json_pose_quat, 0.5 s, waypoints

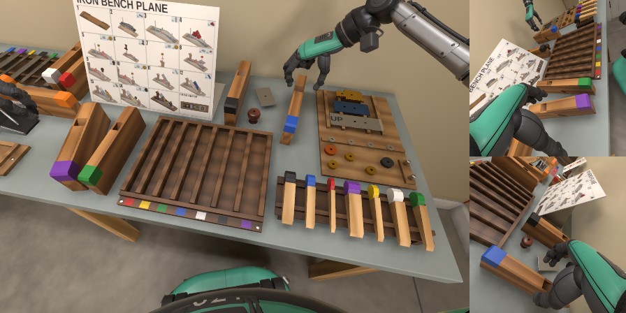R 592 -271 914, 1 -1 -100, 44 90 -1, 55, tips 15 9 125, 23 79 126, 6 79 125, -10 40 66, -21 39 60. L 468 399 970, 1 0 -100, -36 93 -1, 96, tips 15 12 123, 21 -106 124, 4 -106 125, -13 -107 122, -28 -104 102. Base. Camera 133 -11 1276, 55 -9 -83, -14 -99 2
{"right": {"position": [0.592, -0.271, 0.914], "rotation": [0.005, 0.226, 0.974, -0.004], "gripper": 0.055, "thumb": [0.015, 0.009, 0.125], "index": [0.023, 0.079, 0.126], "middle": [0.006, 0.079, 0.125], "ring": [-0.010, 0.040, 0.066], "little": [-0.021, 0.039, 0.060]}, "left": {"position": [0.468, 0.399, 0.970], "rotation": [0.005, -0.181, 0.983, -0.003], "gripper": 0.096, "thumb": [0.015, 0.012, 0.123], "index": [0.021, -0.106, 0.124], "middle": [0.004, -0.106, 0.125], "ring": [-0.013, -0.107, 0.122], "little": [-0.028, -0.104, 0.102]}, "base": [0.000, 0.000, 0.000]}

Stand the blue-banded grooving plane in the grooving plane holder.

{"right": {"position": [0.592, -0.272, 0.905], "rotation": [0.003, 0.229, 0.973, -0.001], "gripper": 0.042, "thumb": [0.015, 0.018, 0.125], "index": [0.023, 0.075, 0.126], "middle": [0.006, 0.074, 0.125], "ring": [-0.010, 0.040, 0.067], "little": [-0.021, 0.039, 0.059]}, "left": {"position": [0.468, 0.400, 0.970], "rotation": [0.004, -0.176, 0.984, -0.004]}}
